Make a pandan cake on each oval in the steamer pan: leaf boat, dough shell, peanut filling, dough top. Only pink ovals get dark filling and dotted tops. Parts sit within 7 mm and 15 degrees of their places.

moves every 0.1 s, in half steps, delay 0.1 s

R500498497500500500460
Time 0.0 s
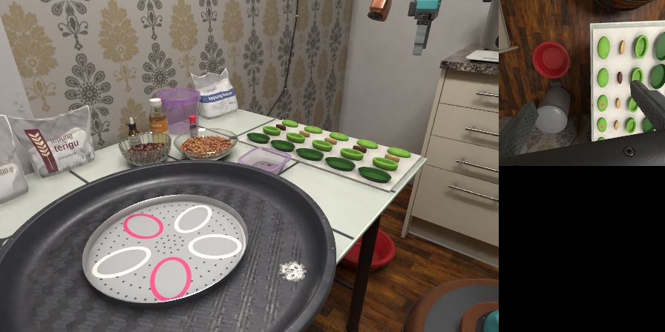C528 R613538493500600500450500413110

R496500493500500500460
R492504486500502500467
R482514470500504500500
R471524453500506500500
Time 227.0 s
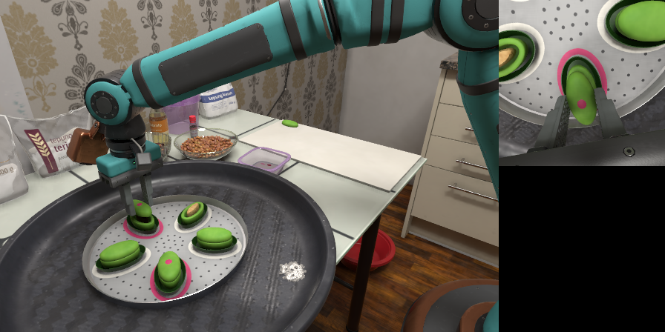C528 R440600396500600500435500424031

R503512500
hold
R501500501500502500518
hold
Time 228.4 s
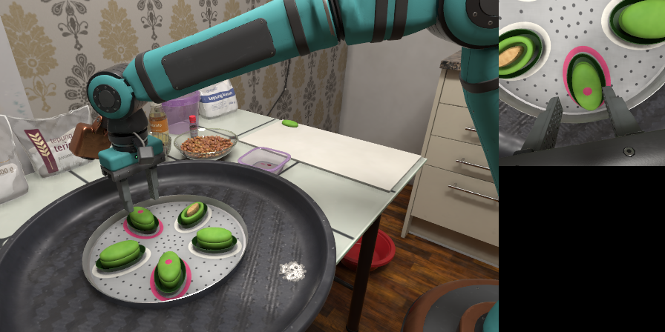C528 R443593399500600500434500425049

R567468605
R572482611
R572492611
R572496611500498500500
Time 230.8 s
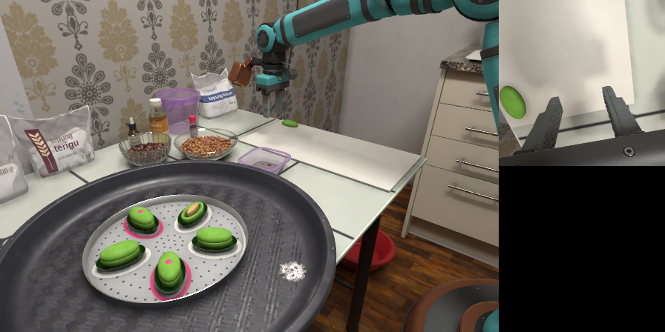C528 R518589517500600499435499424049

R571504607
R567512603
R554530584
R542542563
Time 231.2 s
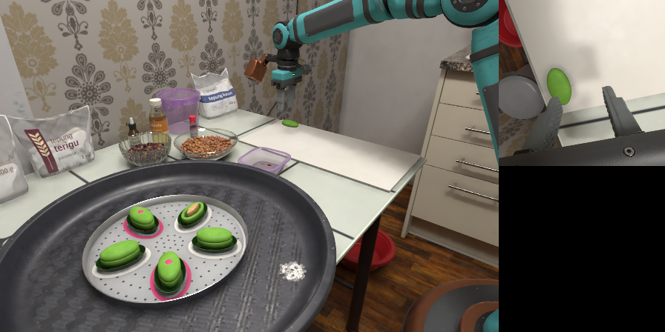C528 R530592536500600499435499424049

R524542536
R511532514
R503516503500500500500
R501504499
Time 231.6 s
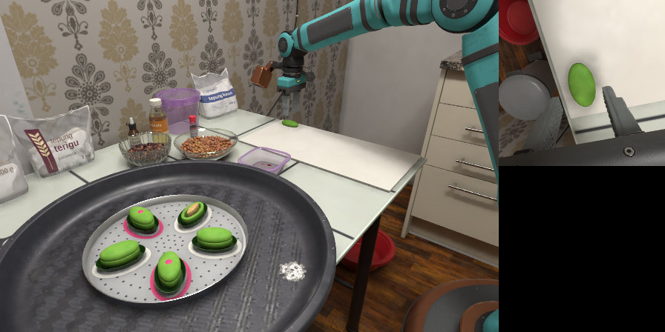C528 R533598541500600500435500424049

hold
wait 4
R499498496
hold
R500496494
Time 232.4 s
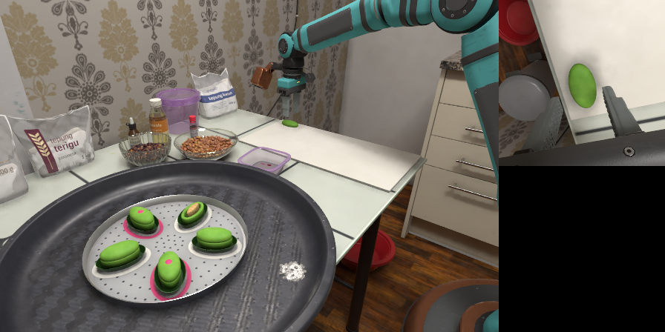C528 R533599541500600499435499424049

hold
R500496497
hold
R500500497
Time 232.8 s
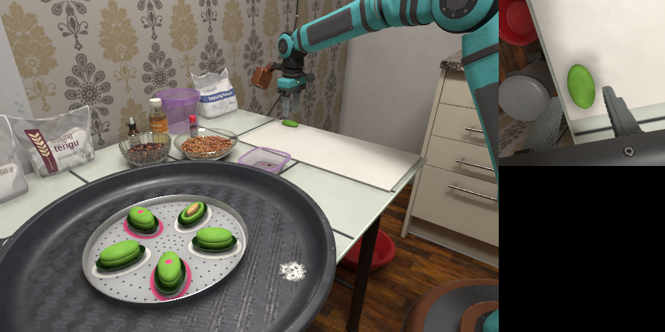C528 R533599540500600499435499424049

R501510499
R500522500503500500500
R500534500503502500500
R499536499
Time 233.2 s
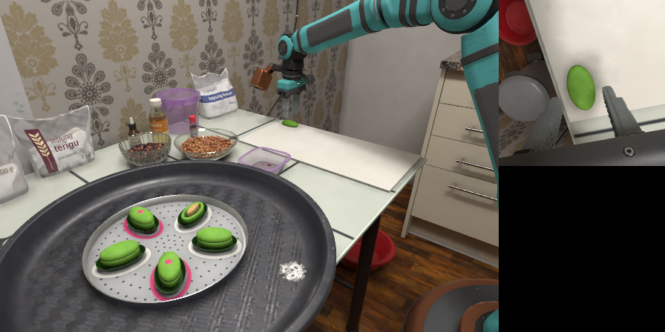C528 R532601541500600500435500424049

R500532497
R500524500500500500494
R501514499
R501506499
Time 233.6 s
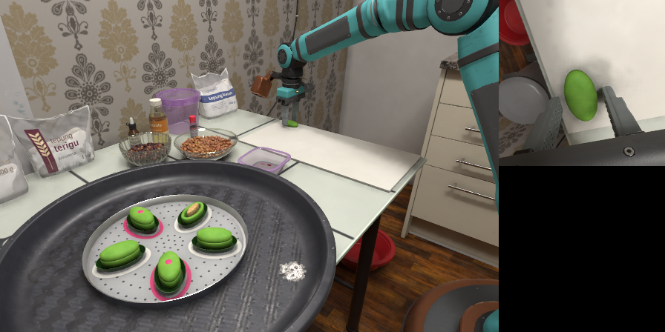C528 R532607541500600500434500425049

hold
R500498497
hold
R500498497500500500491
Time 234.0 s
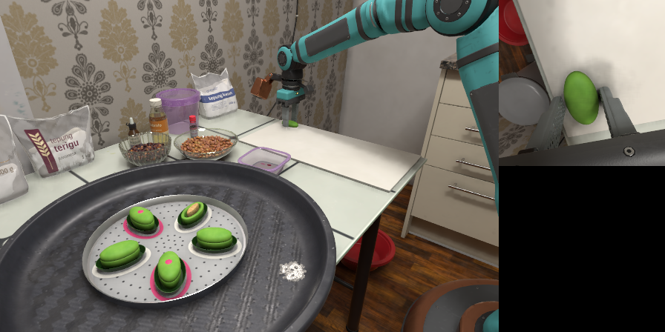C528 R532608541500600500434500425043

hold
hold
R501496499500500500493
hold
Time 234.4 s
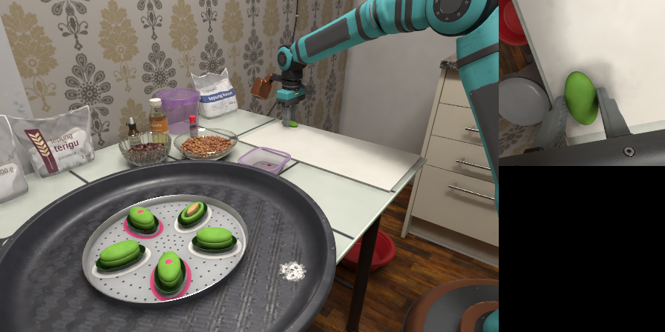C528 R532608541500600500434500425034

hold
hold
hold
hold
R500486497
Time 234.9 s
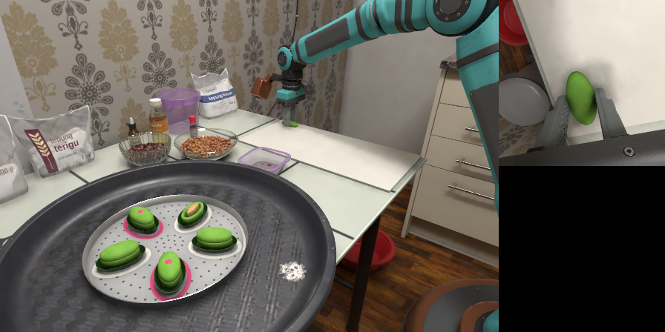C528 R532608541500600500434500425031

R500470497
R497442491500502500500
R493420482500504500500
R479412453500512500500
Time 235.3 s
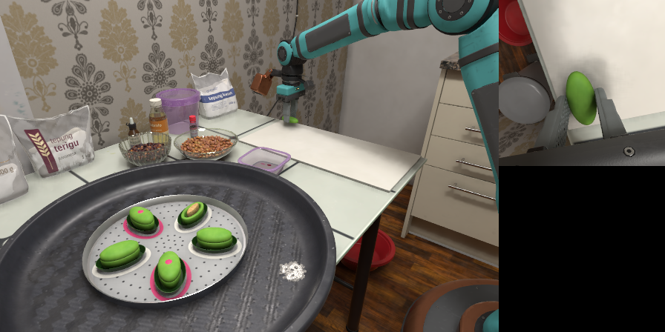C528 R532600540500600500433500425031

R465420425500520500500
R452444396500526500500
R446470382500530500500
R442490375500530500500
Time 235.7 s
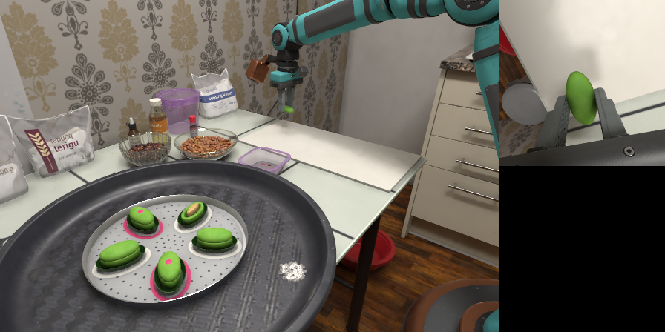C528 R524590524500600500424500436031

R443496374500532500500
R443496374500532500500
R443496374500532500500
R440496374500532500500
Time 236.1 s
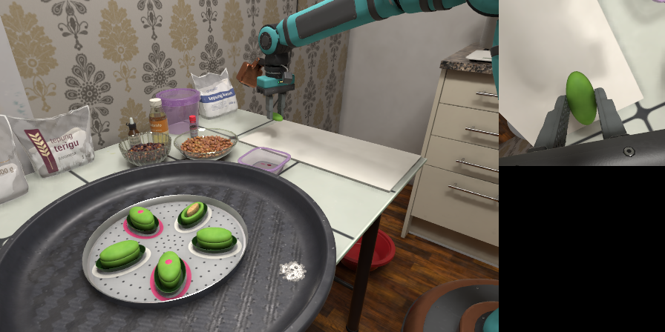C528 R514590502500600500412501452031

R440498374500532500500
R442498375499532501500
R443498374499532501500
R443496374499532501500
